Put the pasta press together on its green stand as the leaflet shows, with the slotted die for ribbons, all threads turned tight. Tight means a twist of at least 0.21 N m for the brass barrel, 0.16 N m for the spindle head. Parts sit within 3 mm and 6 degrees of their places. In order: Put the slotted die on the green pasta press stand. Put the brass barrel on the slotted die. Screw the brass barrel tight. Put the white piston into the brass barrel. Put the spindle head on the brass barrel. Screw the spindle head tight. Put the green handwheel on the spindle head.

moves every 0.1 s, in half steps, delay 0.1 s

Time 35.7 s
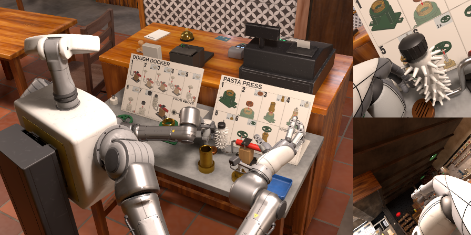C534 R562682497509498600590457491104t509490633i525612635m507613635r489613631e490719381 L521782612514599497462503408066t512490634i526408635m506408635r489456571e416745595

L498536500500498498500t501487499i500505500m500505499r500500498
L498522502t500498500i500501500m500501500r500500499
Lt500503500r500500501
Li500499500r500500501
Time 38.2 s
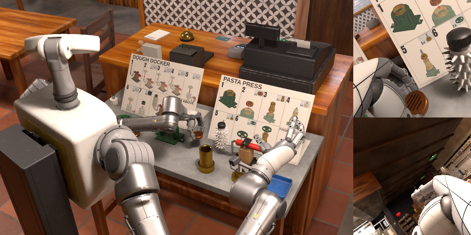C534 R562682497509498600590457491104t509490633i525612635m507613635r489613631e490719381 L505771621515599495448503415038t514475634i526421635m507422635r489454560e399745605

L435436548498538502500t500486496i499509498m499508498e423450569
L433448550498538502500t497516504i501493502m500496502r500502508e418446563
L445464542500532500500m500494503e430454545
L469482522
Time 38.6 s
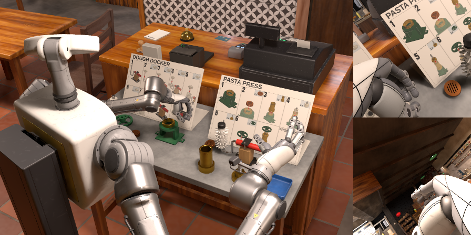C534 R562682497509498600590457491104t509490633i525612635m507613635r489613631e490719381 L491759630512599491427503432017t517463632i525430634m507429633r489455564e383736619

Lr500501505
hold
L500498498500500500500
L513500496502510500500t499504500i500497500m500497500
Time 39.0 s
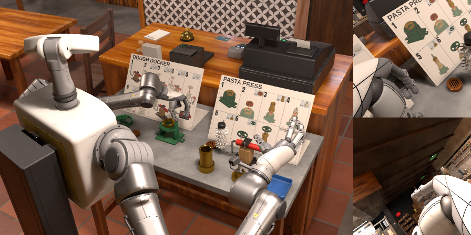C534 R562682497509498600590457491104t509490633i525612635m507613635r489613631e490719381 L490757632512599490424503435033t515474634i526424635m507424635r489457571e378732621

L536502491506524503500t499507500i500493500m500493500
L551506488507532505500t498510500i500490500m500490500
L556510486507534504500t498510500i500490500m500490500
L552516486507536504500
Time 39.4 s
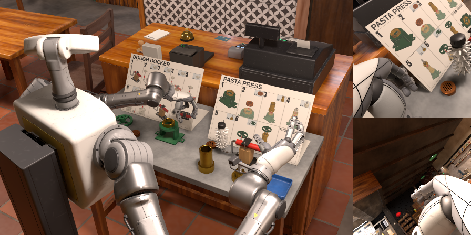C534 R562682497509498600590457491104t509490633i525612635m507613635r489613631e490719381 L498759630507599492414502449050t513482634i526416635m507416635r489457571e384730623

L549518487508536502500
L547522489508534502500
L545530488508534502500
L541536490508536502500
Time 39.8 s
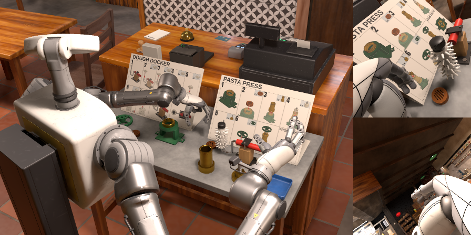C534 R562682497509498600590457491104t509490633i525612635m507613635r489613631e490719381 L509764628503600496404502473059t512487634i526412635m507411635r489457571e393726624

L537538489506534499500
L522528492504524499500
L507512497502510498500
hold
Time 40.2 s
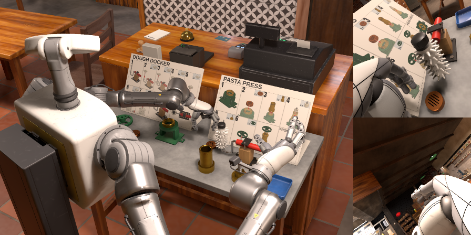C534 R562682497509498600590457491104t509490633i525612635m507613635r489613631e490719381 L515771626502600500400502493059t512487634i526412635m507411635r489457571e401724624

hold
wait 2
L498500500
L498500498
hold
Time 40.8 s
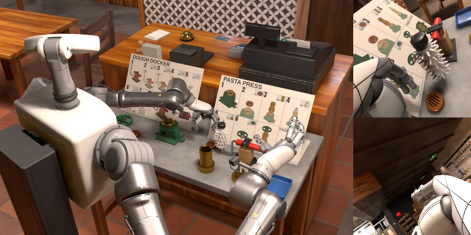C534 R562682497509498600590457491104t509490633i525612635m507613635r489613631e490719381 L515771626503600500400503493059t512487634i526412635m507411635r489457571e401724624

hold
L505518493500502500500
L515540487
L520550483500502500500
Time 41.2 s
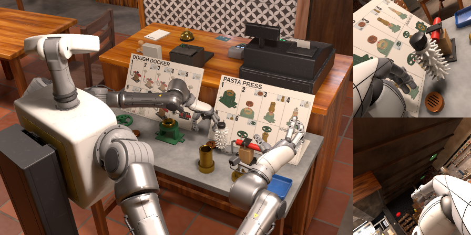C534 R562682497509498600590457491104t509490633i525612635m507613635r489613631e490719381 L516772625503600500400503494059t512487634i526412635m507411635r489457571e402725623

L520548483500504500500
L514540489
L508532491
L503526494
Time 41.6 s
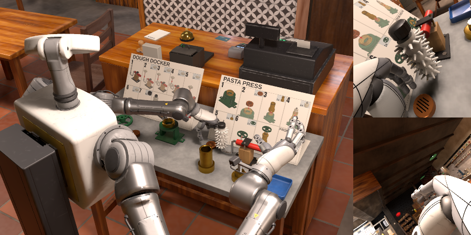C534 R562682497509498600590457491104t509490633i525612635m507613635r489613631e490719381 L521783622502600500400502496059t512487634i526412635m507411635r489457571e406728618

L499524496
L498522498
L498520500
L498512500
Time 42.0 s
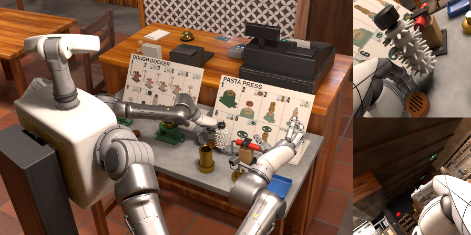C534 R562682497509498600590457491104t509490633i525612635m507613635r489613631e490719381 L521788621502600500400502496059t512487634i526412635m507411635r489457571e408731616

L498502500
hold
hold
Lt501495500i500504500m500504500
L498500500t501492500i500507500m500507500
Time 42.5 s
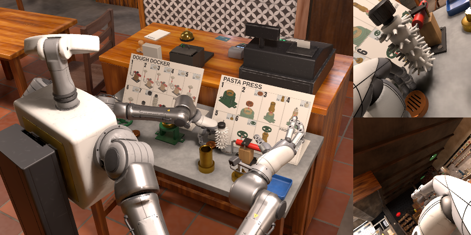C534 R562682497509498600590457491104t509490633i525612635m507613635r489613631e490719381 L522790621502600500400502496060t512487634i526412635m507411635r489457571e408731615

L498500500498500498500t502489500i500510500m500510500
Lt500496500i500503500m500501500
Lt500493499i500502499m500502499r500500499
Lt501486498i499505499m500505498r500500497
Lt502477495i499511498m500512497
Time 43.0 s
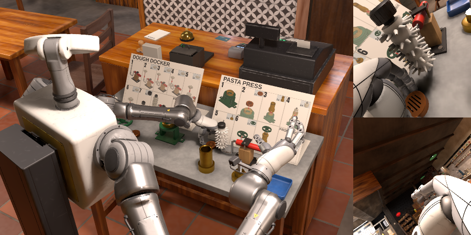C534 R562682497509498600590457491104t509490633i525612635m507613635r489613631e490719381 L522789621502600499400502496046t513481634i526419635m507418635r489457571e408731615

Lt502478496r500500497
Lt501478495i499511498m500510497r500500497
Lt501478495i499511498r500500497
Lt501478495r500500497
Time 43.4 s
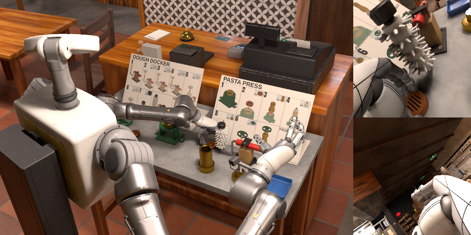C534 R562682497509498600590457491104t509490633i525612635m507613635r489613631e490719381 L522790621502600499400502496041t514478634i526421635m507421634r489457567e408731615

L496494501t501478495m499510498r500499497
L496488501t501478495r500499497
L493476505500502500500t501478495r500499497
L489466506500506500500t501478495r500499498
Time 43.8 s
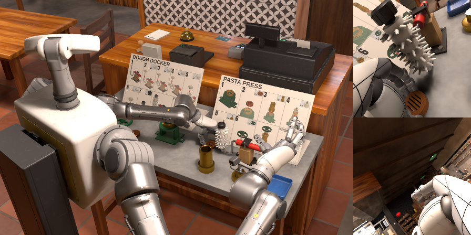C534 R562682497509498600590457491104t509490633i525612635m507613635r489613631e490719381 L521789622502600499400502496041t514478634i526421635m507421635r489456563e407731616

L482454509500512500500t501478495
L477446512500518500500t501478495m500510497r500498499e484458538
L466434518500528500500t501478495e476442548
L455424524500536500500t501478495i498511498e470432551
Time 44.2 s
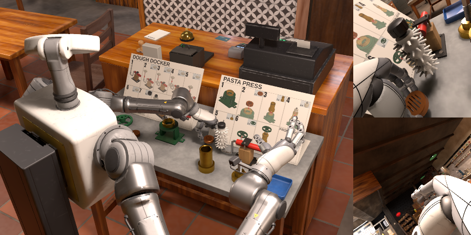C534 R562682497509498600590457491104t509490633i525612635m507613635r489613631e490719381 L518781623502600499400502504041t514478634i526421635m506421635r489454561e404726621

L448424526498538500500t501478495e466432548
L444430526498538500500t501478495
L440440525498538502500t501478495
L440448527498540502500t501478495
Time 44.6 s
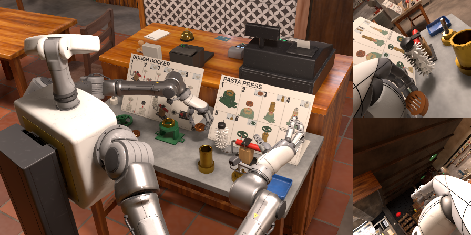C534 R562682497509498600590457491104t509490633i525612635m507613635r489613631e490719381 L508766628503600499405503530041t514478634i526421635m507421635r489453560e396713631

L437458528498540500500t501478495
L435464528500538500500t501478495
L433474528500538502500t501478495
L433480530500540502500t501478495
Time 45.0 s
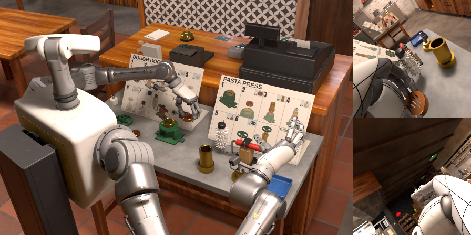C534 R562682497509498600590457491104t509490633i525612635m507613635r489613631e490719381 L496758634503600499417503555041t514478634i526421635m507421635r489453560e389705636

L433488528498540502500t501478495
L433494528498538502500t501478495
L435502528500538502500t501478495
L442506527499536504500t501478495
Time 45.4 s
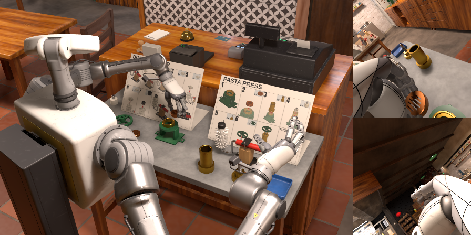C534 R562682497509498600590457491104t509490633i525612635m507613635r489613631e490719381 L482755639502600498436503577041t514478634i526421635m507421635r489453560e384701638

L462504517497524504500t501478495
Lt500478495
Lt500478495
Lt500478495
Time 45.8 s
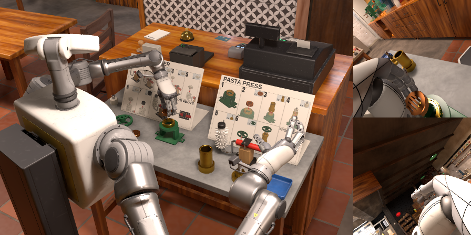C534 R562682497509498600590457491104t509490633i525612635m507613635r489613631e490719381 L474756643501600497450503587041t514478634i526421635m507421635r489453560e384701638

L496500497t500478495
L496520499t500478495
L496542499t500478495
L496546499t500478495
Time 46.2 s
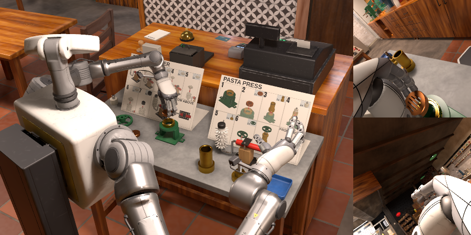C534 R562682497509498600590457491104t509490633i525612635m507613635r489613631e490719381 L474758643500600497450503586041t514478634i526421635m507421635r489453560e384701637

L496536497t500478495e505512495
L496524497t500478495
L496516499t500478495
L496508499t500478495
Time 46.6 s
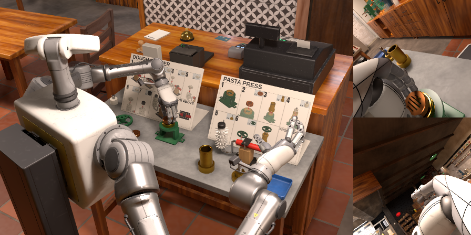C534 R562682497509498600590457491104t509490633i525612635m507613635r489613631e490719381 L474767643500600497450503586041t514478634i526421635m507421635r489453560e385705636

Lt500478495
Lt500478495
Lt500478495
L498498500t500478495
Lt500478495
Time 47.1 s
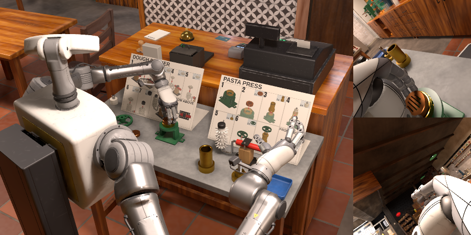C534 R562682497509498600590457491104t509490633i525612635m507613635r489613631e490719381 L474767643500600497450503587041t514478634i526421635m507422635r489453560e385705636

Lt500478495
Lt499478495
Lt499481496i499509499m500508498
L496500499t500492499i500504499m500504499
L496502499500498500500t500501500i500499500m500499500
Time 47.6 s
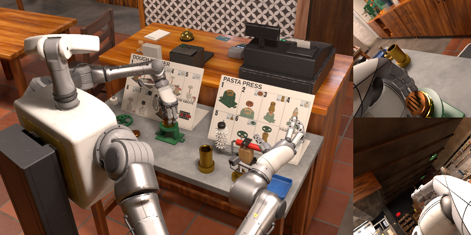C534 R562682497509498600590457491104t509490633i525612635m507613635r489613631e490719381 L474767643500600497450503586041t514478634i526421635m507422635r489453560e385705636

L496504499
L496502499500500500500i500499500m500499500
Lt500501500i500499500m500498501
L498500500t500502500i500498500m500497501
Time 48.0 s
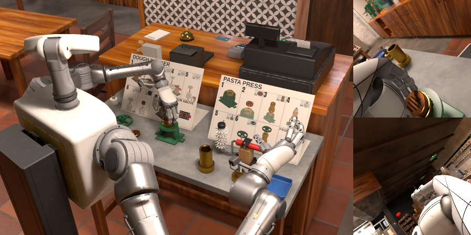C534 R562682497509498600590457491104t509490633i525612635m507613635r489613631e490719381 L474768643500600497449503586044t514480634i526420635m506421634r489453560e385705636

L498480498500498498500t499506500i500494500m500492501r500501502
L499454496503498496500t499507500i500493500m500489501r500502505
L502444490505492487500t499505500m500493500r500501506
L506448481507486477500t500499500i500499500m501500500r500501506
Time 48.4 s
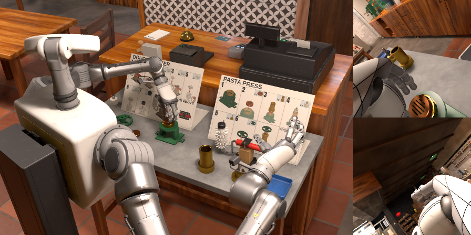C534 R562682497509498600590457491104t509490633i525612635m507613635r489613631e490719381 L475762642503600498448503586058t513486634i526413635m506412635r489455564e383704637

L513454466507480473500t500501500i500498500m500499500r500501505
L521456453505476474500t500502500i500497500m500498500r500502504
L532460439505472476500r500501503
L542466429502470480500t500501500i500499500m501500500
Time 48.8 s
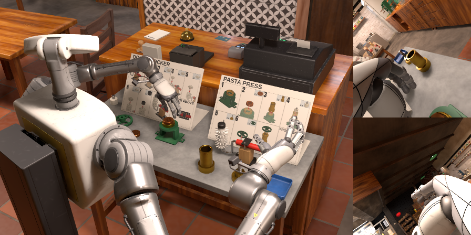C534 R562681497509498600590457491104t509490633i525612635m507613635r489613631e490719381 L479752635520598505436509577061t512488634i526411635m507410635r489457570e372703637

L548472420501468484500t500503500i500497500m500498500
L551476414500466488500t499505500i500495500m500495500
L554482411500466492500
L557488409499466494500m500497500
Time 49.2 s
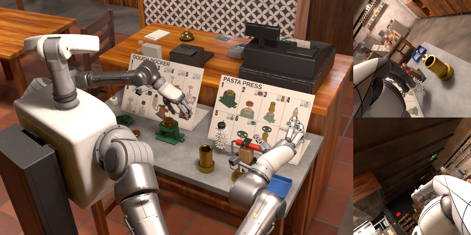C534 R562682497509498600590457491104t509490633i525612635m507613635r489613631e490719381 L490746619527596512421514560069t512491634i526406635m507406635r489457571e371708635

L559492410500464498500
L558494412500464502500
L558500412501464504500
L558506414502464509500
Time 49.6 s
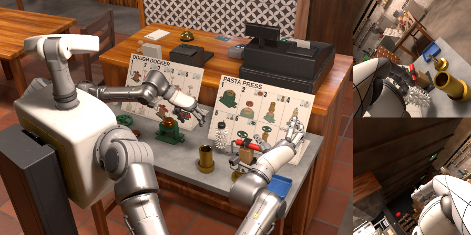C534 R562682497509498600590457491104t509490633i525612635m507613635r489613631e490719381 L503745601522596518408514538072t511493634i526405635m507405635r489457571e386721628

L555510419502468513500
L548514430501472516500
L529510455502482513500
L510504482
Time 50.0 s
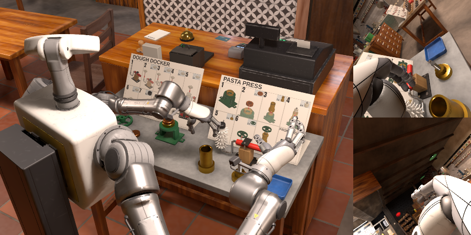C534 R562682497509498600590457491104t509490633i525612635m507613635r489613631e490719381 L513748585508597521401504516072t511493634i526405635m507405635r489457571e408729617

hold
L496498501
hold
hold
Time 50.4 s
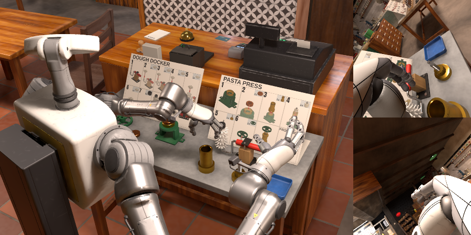C534 R562681497509498600590457491104t509490633i525612635m507613635r489613631e490720381 L514748585507597522401503515072t511493634i526405635m507405635r489457571e412729616

L500528500491500502500
L499556504481500504500
L499570506476498508500
L499568506476498506500
